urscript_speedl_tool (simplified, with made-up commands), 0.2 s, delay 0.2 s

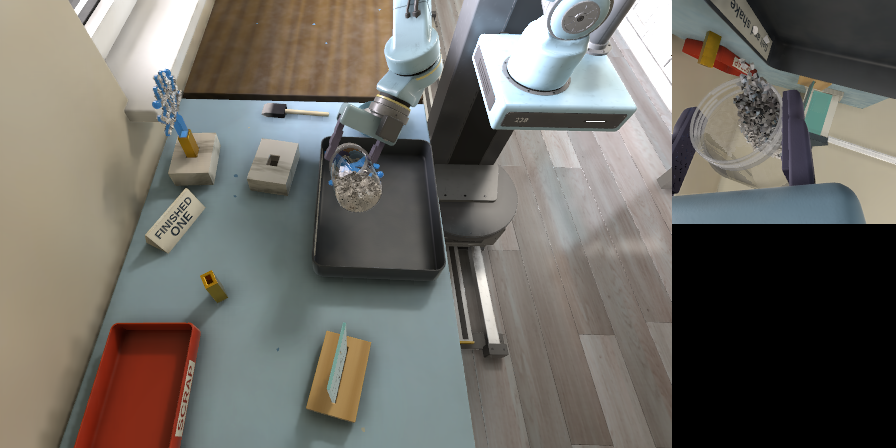R 55 502 414, -39 68 -62, 90 43 -10, 61. Base. Camera 614, 1 86 51, 100 -1 0

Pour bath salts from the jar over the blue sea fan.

speedl(in_tool([-0.016, 0.064, -0.026, 0.00, -0.02, 0.01]), a=5)
rq_move(71)
set_base([0.000, 0.000, 0.00])
